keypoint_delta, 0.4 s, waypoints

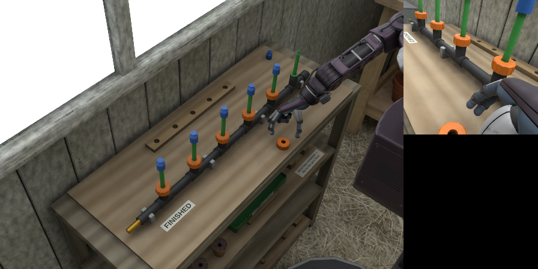R 252 1027 943, -9 87 -49, -98 0 19, 61, tips 12 3 105, 20 76 105, 5 76 105, -8 34 55, -18 33 50. Base. Camera 1960, 0 74 67, 100 -1 0

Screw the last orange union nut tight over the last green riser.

R498516491491501502510500498t500505500i500494500m500495500r500500500l500500500 B500500500
